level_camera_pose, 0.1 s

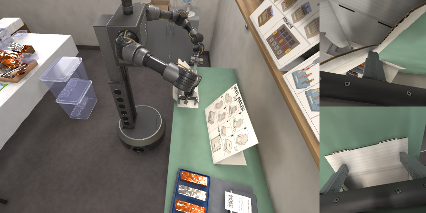R 189 962 871, 2 99 17, -99 0 11, 109. L 276 895 1168, -20 63 -75, 98 17 -11, 0. Base. Camera 978, -2 75 66, 100 2 0
R547741468502599517401500511109 L569724542480563425598517489000 B500500500

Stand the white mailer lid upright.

R547743468501598517401499511110 L570729540475570433596525490000
